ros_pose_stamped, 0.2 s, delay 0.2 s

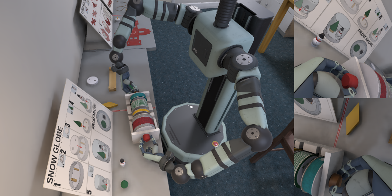R 469 -2 65, -52 81 -28, 39 -6 -92, 26, tips 14 20 105, 18 58 106, 3 57 105, -11 50 102. L 505 265 58, -18 -98 1, -90 17 40, 25, tips 13 -21 104, 20 -59 105, 5 -56 105, -9 -36 47. Base. Camera 653 647 839, -23 -59 -77, -93 36 0
right_pose: {position: {x: 0.4694, y: -0.0023, z: 0.0652}, orientation: {x: -0.724, y: -0.337, z: 0.084, w: 0.596}}
right_gripper: {position: 0.0256}
right_thumb: {thumb_x: 0.0135, thumb_y: 0.0196, thumb_z: 0.1046}
right_index: {index_x: 0.0175, index_y: 0.0585, index_z: 0.1062}
right_middle: {middle_x: 0.0033, middle_y: 0.0571, middle_z: 0.1055}
right_ring: {ring_x: -0.0106, ring_y: 0.0501, ring_z: 0.1023}
left_pose: {position: {x: 0.5055, y: 0.2655, z: 0.0577}, orientation: {x: 0.551, y: -0.439, z: 0.335, w: 0.626}}
left_gripper: {position: 0.0246}
left_thumb: {thumb_x: 0.0132, thumb_y: -0.0205, thumb_z: 0.1042}
left_index: {index_x: 0.0197, index_y: -0.0592, index_z: 0.1053}
left_middle: {middle_x: 0.0053, middle_y: -0.0563, middle_z: 0.1051}
left_ring: {ring_x: -0.0091, ring_y: -0.0356, ring_z: 0.0468}
base: {forward: 0.0000, left: 0.0000, turn_left: 0.000}

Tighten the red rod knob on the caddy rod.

right_pose: {position: {x: 0.4665, y: -0.0010, z: 0.0660}, orientation: {x: -0.747, y: -0.460, z: -0.067, w: 0.476}}
right_gripper: {position: 0.0420}
right_thumb: {thumb_x: 0.0125, thumb_y: 0.0125, thumb_z: 0.1047}
right_index: {index_x: 0.0176, index_y: 0.0679, index_z: 0.1052}
right_middle: {middle_x: 0.0033, middle_y: 0.0665, middle_z: 0.1055}
right_ring: {ring_x: -0.0106, ring_y: 0.0652, ring_z: 0.1023}
left_pose: {position: {x: 0.5071, y: 0.2639, z: 0.0611}, orientation: {x: 0.646, y: -0.283, z: 0.167, w: 0.689}}
left_gripper: {position: 0.0420}
left_thumb: {thumb_x: 0.0131, thumb_y: -0.0123, thumb_z: 0.1042}
left_index: {index_x: 0.0193, index_y: -0.0674, index_z: 0.1054}
left_middle: {middle_x: 0.0053, middle_y: -0.0658, middle_z: 0.1052}
left_ring: {ring_x: -0.0091, ring_y: -0.0347, ring_z: 0.0508}
